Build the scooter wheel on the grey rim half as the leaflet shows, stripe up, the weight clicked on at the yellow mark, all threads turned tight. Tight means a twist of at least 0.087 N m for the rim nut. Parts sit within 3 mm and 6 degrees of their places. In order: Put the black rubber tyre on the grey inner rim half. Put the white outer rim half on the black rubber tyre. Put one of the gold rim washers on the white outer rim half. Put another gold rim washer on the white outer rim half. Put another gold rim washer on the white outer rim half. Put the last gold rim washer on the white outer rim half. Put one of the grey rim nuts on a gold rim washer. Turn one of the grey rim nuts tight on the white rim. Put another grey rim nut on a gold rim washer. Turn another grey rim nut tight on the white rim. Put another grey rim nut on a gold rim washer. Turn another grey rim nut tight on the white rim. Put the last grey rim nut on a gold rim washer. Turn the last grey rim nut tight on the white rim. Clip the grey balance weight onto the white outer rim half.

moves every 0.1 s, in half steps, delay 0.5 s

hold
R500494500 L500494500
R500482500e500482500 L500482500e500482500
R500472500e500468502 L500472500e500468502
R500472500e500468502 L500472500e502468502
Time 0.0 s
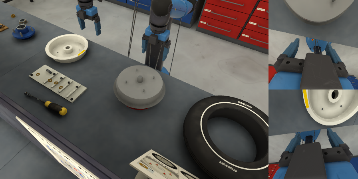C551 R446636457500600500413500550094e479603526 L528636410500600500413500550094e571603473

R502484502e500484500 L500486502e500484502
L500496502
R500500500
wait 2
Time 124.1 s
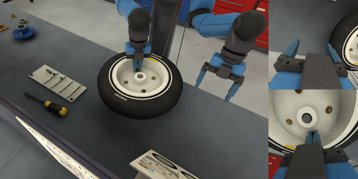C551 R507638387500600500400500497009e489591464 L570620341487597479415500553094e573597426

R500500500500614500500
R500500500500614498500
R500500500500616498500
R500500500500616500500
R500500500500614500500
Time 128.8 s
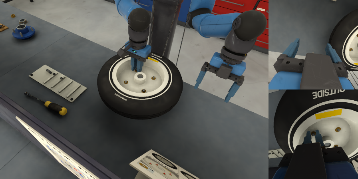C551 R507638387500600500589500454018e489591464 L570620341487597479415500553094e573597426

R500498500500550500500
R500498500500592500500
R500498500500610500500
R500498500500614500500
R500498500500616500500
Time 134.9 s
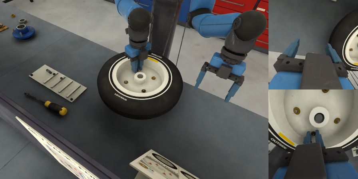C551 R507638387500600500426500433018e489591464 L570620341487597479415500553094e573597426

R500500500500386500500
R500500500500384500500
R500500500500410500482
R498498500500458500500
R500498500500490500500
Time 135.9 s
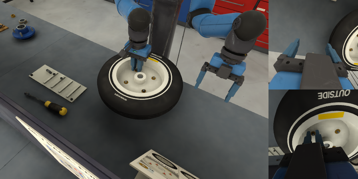C551 R507638387500600500589500455011e489591464 L570620341487597479415500553094e573597426

R500500502500604500500
R500500502500614500500
R500500500500616500500
R500500500502616500500
R500500500502614500500
R500500500500614500500
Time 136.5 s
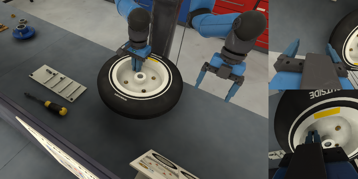C551 R507638387500600500575500434009e489591464 L570620341487597479415500553094e573597426

R500500500500614500500
R500500500500616500500
R500500500500616500500
R500500500500614500500
R500498500500614500500
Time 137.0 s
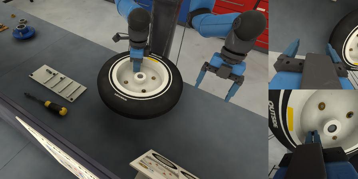C551 R507638387500600500467500406009e489591464 L570620342487597479415500553094e573597426

R500498500500616500500
R500498500500616498500
R500498500500614500500
R500498500500616500500
R500498500500616500500
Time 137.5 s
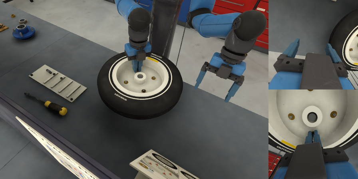C551 R507638387500600500401500486009e489591464 L570620342487597479415500553094e573597426

R500498500500614500500
R500498500500614500500
R500498500500614500500
R500498500500616500500
R500498500500616500500
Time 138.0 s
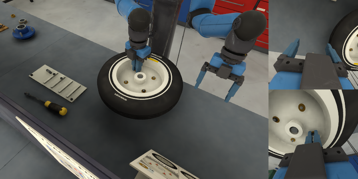C551 R507638387500600500443500582009e489591464 L570620341487597479415500553094e573597426

R500498500500614500500
R500498502500588500500
R500498502500544500500
hold
hold
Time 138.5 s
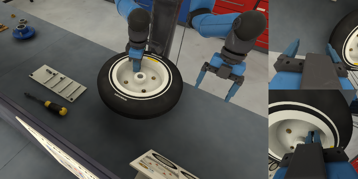C551 R507638387500600500536500593009e489591464 L570620341487597479415500553094e573597426

hold
hold
R500498500500500500510
R500498500500500500509
hold
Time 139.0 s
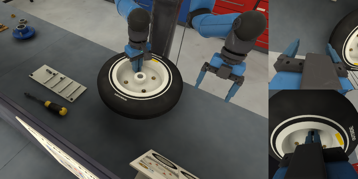C551 R507638387501600500584500554009e489591464 L570620341487597479415500553094e573597426

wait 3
R500500502500474500500
R500500502500428500500
R500500500500396500500
R500500500500386500500
R500500500498384500500
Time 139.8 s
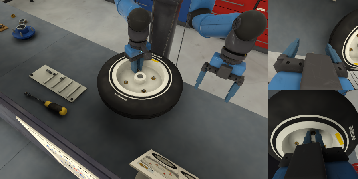C551 R507638387501600500584500555018e489591464 L570620341487597479415500553094e573597426

R500498500498384500500
R500498502500386500500
R500500502500386500500
R500500500500384500500
R500500500500384500500
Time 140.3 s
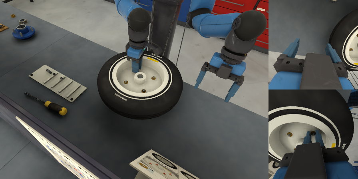C551 R507638387500600500531500595018e489591464 L570620341487597479415500553094e573597426

R500500500500386500500
R500500500500386500500
R500498500498384500500
R500498500498384500500
R500500500500386500500
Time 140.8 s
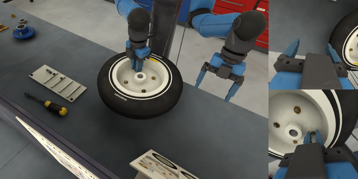C551 R507638387501600500422500563018e489591464 L570620341487597479415500553094e573597426

R500500500500386502500
R500500500500386502500
R500500502500384500500
R500498502500384500500
R500498500500386500500
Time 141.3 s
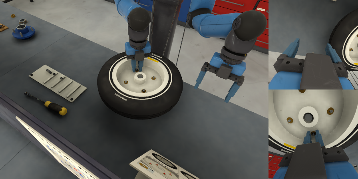C551 R507638387501600500405501470018e489591464 L570620341487597479415500553094e573597426

R500500500500386500500
R500500500500384500500
R500500500498384500500
R500500500498384500500
R500500502500412500482
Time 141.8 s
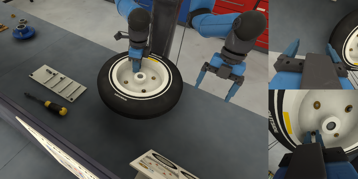C551 R507638387500600500483500402018e489591464 L570620341487597479415500553094e573597426

R500498500500458500500
hold
hold
hold
hold
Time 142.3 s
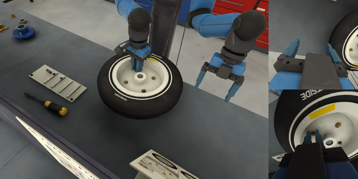C551 R507638387500600500579500439018e489591464 L570620341487597479415500553094e573597426

R500500500500524500500
R500500500500570500500
R500500500500600500500
R500500500500610498500
R500500500500610498500
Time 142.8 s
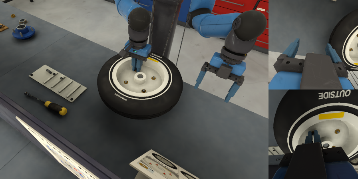C551 R507638387500600500589500455009e489591464 L570620341487597479415500553094e573597426

R500500500500610500500
R500500500502610500500
R500500500502612500500
R500500500500610500500
R500500500500610500500
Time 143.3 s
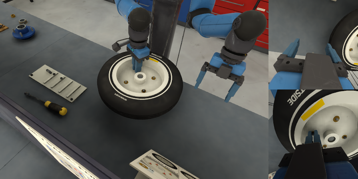C551 R507638387500600500543500410009e489591464 L570620341487597479415500553094e573597426

R500500500500612500500
R500500500500610500500
R500500500500610500500
R500500500500610500500
R500500500500610500500
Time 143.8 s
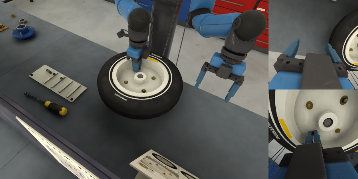C551 R507638387500600500435500424009e489591464 L570620341487597479415500553094e573597426

R500500500500612500500
R500500500500612500500
R500500500500610500500
R500502500500610500500
R500502500500610500500
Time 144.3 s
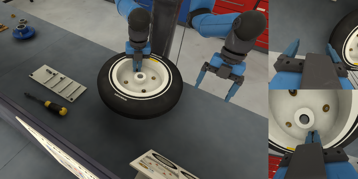C551 R507638387500600500400500508009e489591464 L570620341487597479415500553094e573597426

R500502500500610500500
R500502500500612500500
R500502500500588500500
R500500500500544500500
hold
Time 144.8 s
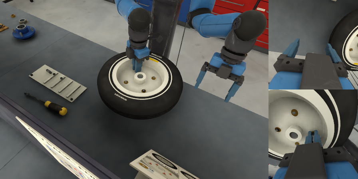C551 R507638387500600500457500590009e489591464 L570620342487597479415500553094e573597426

hold
hold
hold
R500502500
hold
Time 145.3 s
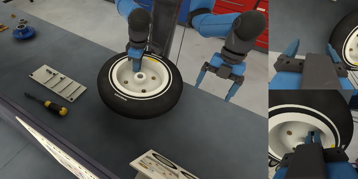C551 R507638387500600500536500593010e489591464 L570620342487597479415500553094e573597426

hold
R498502500500500500510
R498502502500500500508
hold
R500502500
R500492500
R500476500
R498458500
R492444500498496500500
R472450502498488500500
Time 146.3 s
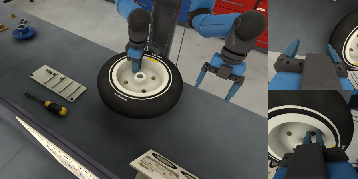C551 R507638387500600500536500593020e489591464 L570620341487597479415500553094e573597426

R446472504500476500500
R418490505500464500500
R396498505498456500500
R384500507498450502500
R380500507500446502500
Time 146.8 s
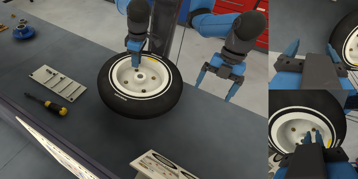C551 R504628387500600499532501595018e488591463 L570620341487597479415500553094e573597426

R380502507500446502503
R382508505502448502500
R382524505502448504500
R380544505502446504500
R378564507502446502500
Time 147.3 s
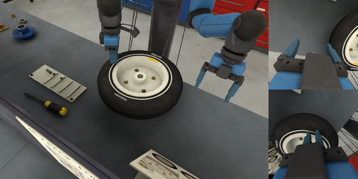C551 R480626388501600498496502600018e481592466 L570620341487597479415500553094e573597426

R380576505500448500500
R386582505500450502500
R394580505500454502500
R416566505500462502500
R446544502498474502500
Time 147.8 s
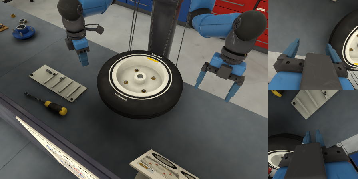C551 R447633390500600500448501585021e471591465 L570620341487597479415500553094e573597426

R472524500498486502500
R490508500
hold
hold
hold
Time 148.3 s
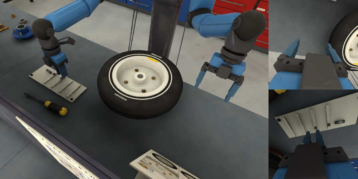C551 R420653392501600500418501557021e460587461 L570620341487597479415500553094e573597426

hold
R500504500
R500508500
R500512498
R500514498
R502512500
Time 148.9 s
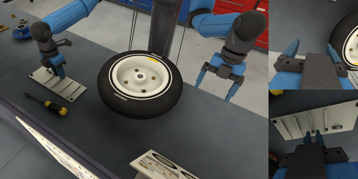C551 R418655392500600500416500554021e458587460 L570620342487597479415500553094e573597426

R502510500502500502500
R500506500
R500500500500500500500
hold
R500500500500500500479
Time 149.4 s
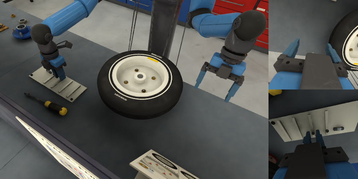C551 R418658392500600500416500554021e458586459 L570620341487597479415500553094e573597426

R500500500
hold
hold
hold
hold
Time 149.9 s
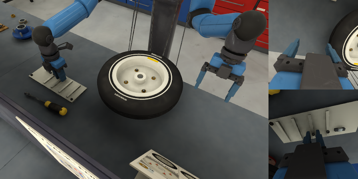C551 R418659392500600501416499554021e458586459 L570620341487597479415500553094e573597426

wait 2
R502484500
R508466500500494500500
R524440498500476500500
R542420496500458500500
R564410489500436500500
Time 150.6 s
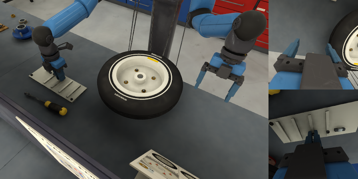C551 R418659391500600501416499554009e458586459 L570620341487597479415500553094e573597426

R582410487500418500500
R590414487502410500500
R594426487502406498500
R594452485502406498500
R594478485500406500500
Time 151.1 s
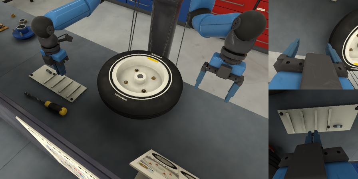C551 R424645391499600500406499533009e463589462 L570620341487597479415500553094e573597426

R592492487500406500500
R592496487500406498500
R594500487500406498500
R594500485500406500500
R592500485500406500500
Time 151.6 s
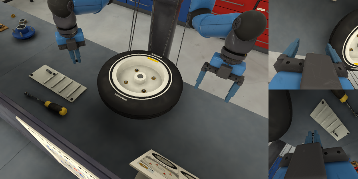C551 R449626387499600500414499450009e471590461 L570620341487597479415500553094e573597426

R592500487500408500500
R592500487500408500500
R592498487500408498500
R592498487500408498500
R592498485500406500500
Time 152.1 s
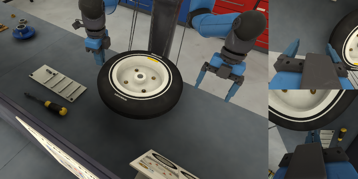C551 R475626383499600499486499401009e480589460 L570620341487597479415500553094e573597426

R592500485500406500500
R590500487500408500500
R584506489500416498500
R574514489500426498500
R552520494500446498500
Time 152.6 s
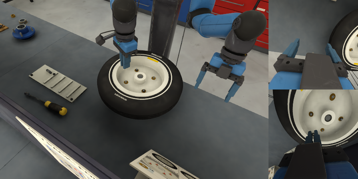C551 R498626380500600500561500420009e487588456 L570620341487597479415500553094e573597426

R530522496500468500500
R514514498498486500500
R504504500
hold
hold
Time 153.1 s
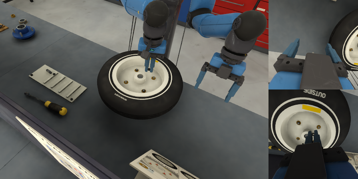C551 R521628376500600500600500490009e496583451 L570620341487597479415500553094e573597426

R500504500
R500510502
R500514502
R500516502
R498518502
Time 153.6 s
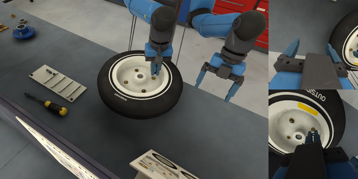C551 R525631375500600499600500505009e498582450 L570620341487597479415500553094e573597426

R498516502
R500514500
R500512500
R500508502
R500504502
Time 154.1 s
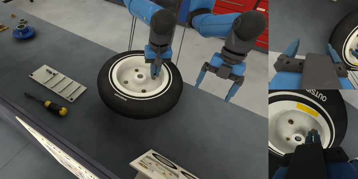C551 R525634376500600500600500505009e498583451 L570620341487597479415500553094e573597426

R500502500
hold
hold
hold
R500502500500548500500
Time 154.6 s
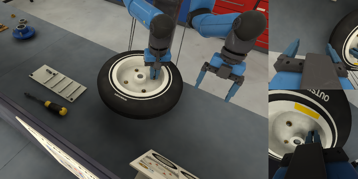C551 R525637376500600499600500505009e498583451 L570620341487597479415500553094e573597426

R500502500500596500500
R500502500500612498500
R500502500500614498500
R500502500500616500500
R500502500500616500500
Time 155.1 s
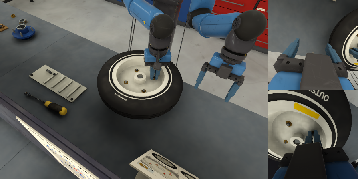C551 R525637376500600500600500505009e498583451 L570620342487597479415500553094e573597426

R498502500500616500500
R498502500500616500500
R498502500500614500500
R498502500500614498500
R498502500500616498500
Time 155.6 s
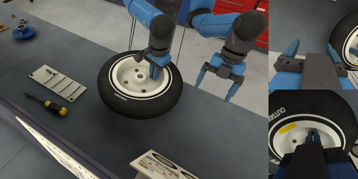C551 R525637376500600499558500419009e498583451 L570620342487597479415500553094e573597426

R498502500502618500500
R498502500502616500500
R498502500500614500500
R498502500500614500500
R498502502500616500500
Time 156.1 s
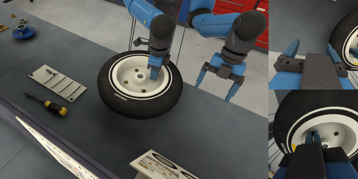C551 R525637376500600499447499415009e498583451 L570620341487597479415500553094e573597426

R498500502500616500500
R498500502500614500500
R498500502500614500500
R498500502500614500500
R498500502500614498500
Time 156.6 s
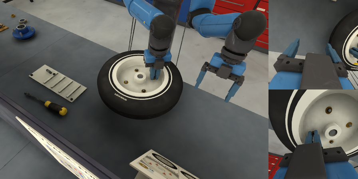C551 R525638375500600500400500497009e498583451 L570620342487597479415500553094e573597426

R498500502500614498500
R500500502500614500500
R500500502500616500500
R500500502500616500500
R500500502500606500500
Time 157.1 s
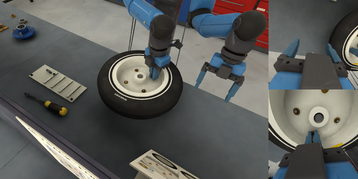C551 R525638376500600500451500587009e498583451 L570620341487597479415500553094e573597426

R500500502500566500500
hold
R498500502500504500500
hold
hold
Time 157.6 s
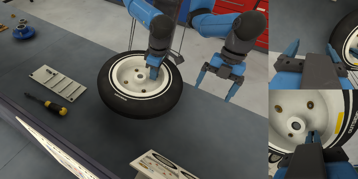C551 R525638376500600500555500584009e498583451 L570620341487597479415500553094e573597426

R500500500500498500510
R500500500500498500509
hold
hold
R500500500500492500500
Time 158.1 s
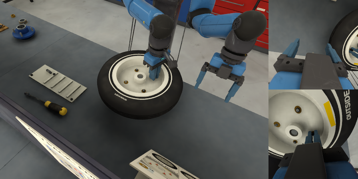C551 R525638376500600499577500564009e498583451 L570620341487597479415500553094e573597426

R500500500500452500500
R500498500500410500500
R500498500500390502500
R500500500500386502500
R500500500500384500500
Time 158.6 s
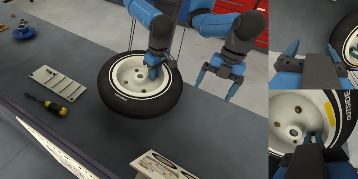C551 R525638376500600499575500566018e498583451 L570620341487597479415500553094e573597426

R500498500500384500500
R500498500500386500500
R500500500500386500500
R500500500500384500500
R500500502500384500500
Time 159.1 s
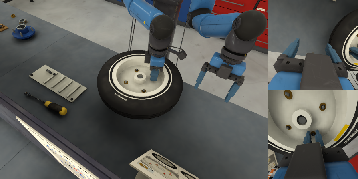C551 R525638376500600500486500599018e498583451 L570620341487597479415500553094e573597426

R500500502500384500500
R500500500500386502500
R500500500500386502500
R500498500500386500500
R500498500500386500500
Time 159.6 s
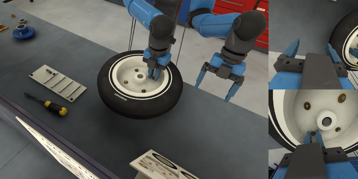C551 R525638376500600500406501533018e498583451 L570620341487597479415500553094e573597426

R500500500500384500500
R500500500500384500500
R500500500500386500500
R500498500500386500500
R500498500500384500500
